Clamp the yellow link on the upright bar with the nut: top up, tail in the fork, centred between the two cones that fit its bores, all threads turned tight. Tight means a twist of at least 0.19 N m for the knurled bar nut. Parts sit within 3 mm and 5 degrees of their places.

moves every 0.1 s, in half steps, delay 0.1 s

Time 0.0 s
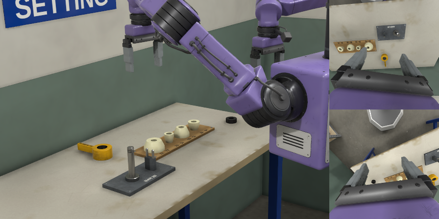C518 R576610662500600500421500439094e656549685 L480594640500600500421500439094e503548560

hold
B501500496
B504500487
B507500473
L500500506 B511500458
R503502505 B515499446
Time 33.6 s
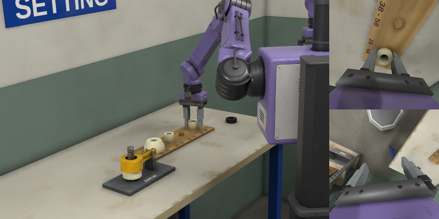C518 R623610692500600500400500498094e702549663 L520671730500600500410500544042e552558679

L488400477500484500500
L474398447500472500500e504430436
L461408417498464501500
L445428389498458501500
L437446370497456500500
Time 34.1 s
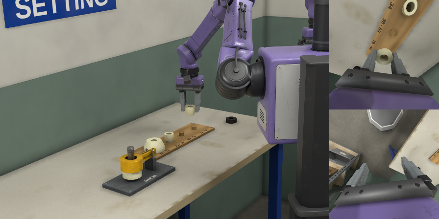C518 R623610692500600500400500498094e702549663 L515652720500600501404499528042e554544667

L433464361499456498500
L431474355499456498500e491458440
L430480353500456500500
L430482353498456501500
L430484353498456501500e497478461
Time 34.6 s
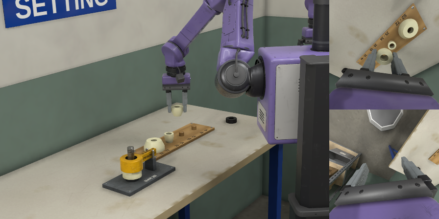C518 R623610692500600500400500498094e702549663 L503646696500600501400500502042e552537657

L432484352497456500500e494482467
L430484353497456500500e487486472
L430484353498456501500e477486472
L430484353498454501500e472488478
L430484351498454501500e473498500
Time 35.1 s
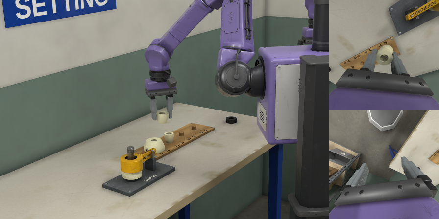C518 R623610692500600500400500498094e702549663 L489643666500600501404501471042e548532648

L430484351498454501500e470506516
L429484352498456501500e460514533
L428484355498456501500e444512525
L429484356497456502500
L435492367497456502500
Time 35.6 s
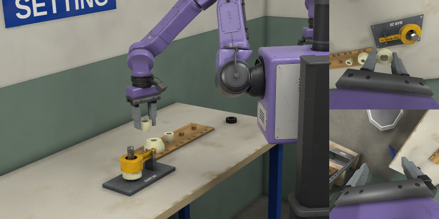C518 R623610692500600500400500498094e702549663 L477640642501600501415501447042e542532650

L442500381496456501500
L456512411498464501500
L470520440498474501500
L483518466498484501500
hold
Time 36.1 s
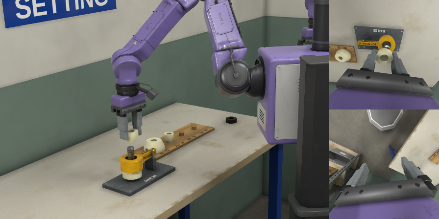C518 R623610692500600500400500498094e702549663 L468641623500600501431501428042e529533648

hold
hold
hold
L502510499
L502520499
L502530499
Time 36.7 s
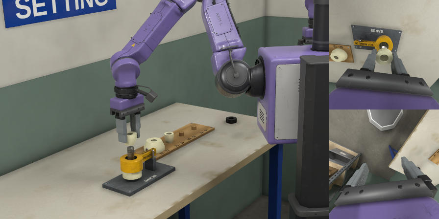C518 R623610692500600500400500498094e702549663 L467642621500600500432500426042e526534648

L500536500e473510504
L500546500e465518513
L500560497e455526520
L500560497e454524515
L500550497
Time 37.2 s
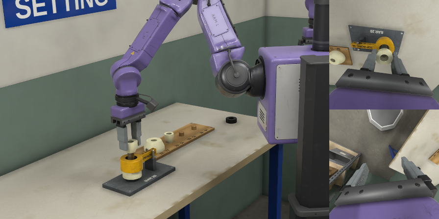C518 R623610692500600500400500498094e702549663 L467650622500600501432501426042e520536648

L500532497
hold
hold
hold
hold
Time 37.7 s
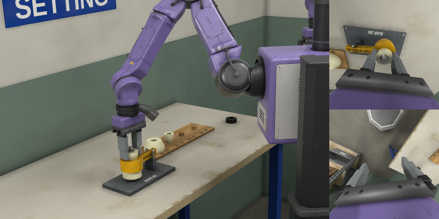C518 R623610692500600500400500498094e702549663 L467656622500600500432500426042e516538649

hold
Le499492481
Le497486461
Le497480444
L500502497500500500520e497480441
Le497486458
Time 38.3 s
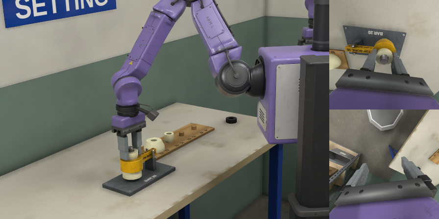C518 R623610692500600500400500498094e702549663 L467656622500600500432500426051e515536643

L499496498
L498472501
L501448504
L508426519500494500500
L518420539500488500500
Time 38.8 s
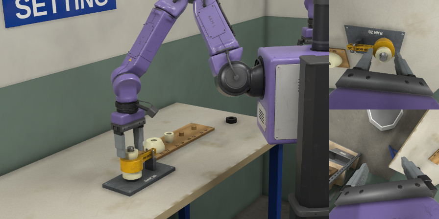C518 R623610692500600500400500498094e701549663 L467652622500600500432500426062e518534641

L531432571500480500500e599494552
L544454603500474500500e603504562
L555480625499470498500e598514565
L562498638499468498500e592520560
L569512638500466497500e589524552
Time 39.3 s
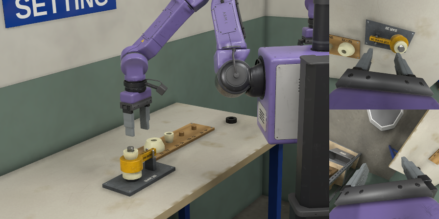C518 R623610692500600500400500498094e701549663 L475642640499600499445499416062e539534652

L573516637502466499500e586526544
L578520633502466499500e587528536
L584520632502466499500e584528528
L587522629502466499500e574522514
L589520628502466499500e555508495
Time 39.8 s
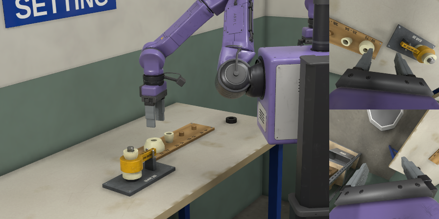C518 R623610692500600500400500498094e701549663 L488644663499600499463499407062e553538659

L591520627502466499500e534496483
L592518626502466499500e517490478
L595518626504466499500e504490482
L598518627504466499500e497492490
L598518627504466499500e490496500
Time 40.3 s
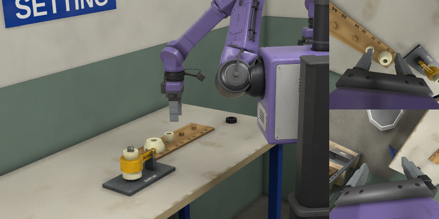C518 R623610692500600500400500498094e701549663 L505648687499600498485498401062e561539658

L599518626502466499500e484502509
L599518626502466499500e481508518
L599518626502466499500e480514527
L599518626503466498500e480520537
L599518626503466498500e480526544
